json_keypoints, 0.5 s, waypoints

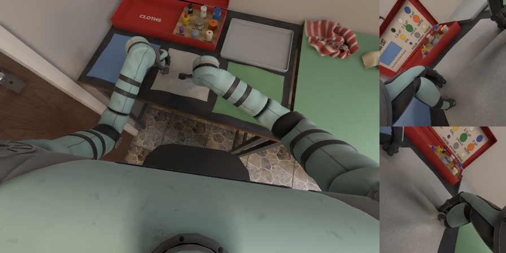R 489 3 12, 1 0 -100, 98 -18 1, 0, tips 11 41 101, 18 48 105, 3 50 104. L 526 184 14, 1 0 -100, -98 17 -1, 39, tips 12 -14 105, 17 -64 105, 3 -65 105. Base. Head 8 66. Camera 107 9 549, 29 6 -95, 14 -99 -2
{"right": {"points": [488.1, 2.6, 132.2, 479.1, 4.6, 12.1, 498.8, 0.9, 12.2], "thumb": [11.5, 41.1, 100.5], "index": [18.4, 47.8, 104.7], "middle": [3.2, 50.1, 104.1]}, "left": {"points": [525.1, 183.9, 133.6, 497.2, 189.2, 13.4, 554.9, 178.9, 13.9], "thumb": [12.2, -13.6, 104.7], "index": [17.5, -64.5, 105.0], "middle": [2.9, -65.2, 105.4]}, "base": [0.0, 0.0, 0.000], "head": [0.140, 1.152]}

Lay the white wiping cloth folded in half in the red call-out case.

{"right": {"points": [488.5, 2.4, 130.8, 479.3, 4.4, 10.7, 499.0, 0.7, 10.8], "thumb": [16.4, 61.6, 88.5], "index": [16.2, 28.7, 95.3], "middle": [3.7, 42.0, 100.6]}, "left": {"points": [524.8, 184.3, 130.0, 505.3, 187.9, 9.8, 546.2, 180.6, 10.2], "thumb": [13.2, -18.7, 104.5], "index": [17.5, -60.4, 105.0], "middle": [3.5, -59.8, 105.2]}}
